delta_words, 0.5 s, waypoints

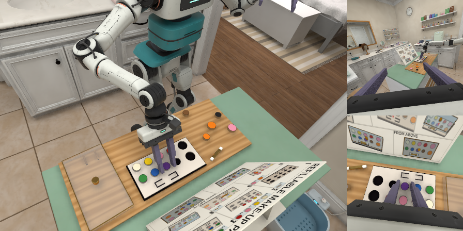R 45 665 334, 24 90 -36, -84 0 -54, 36. L 493 367 976, -28 19 -94, -96 2 29, 128. Base. Camera 706, 8 76 64, 99 -10 0

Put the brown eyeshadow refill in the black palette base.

R right 12 up 36 away 37 tipaway 0 open 6 L right 0 B500500500
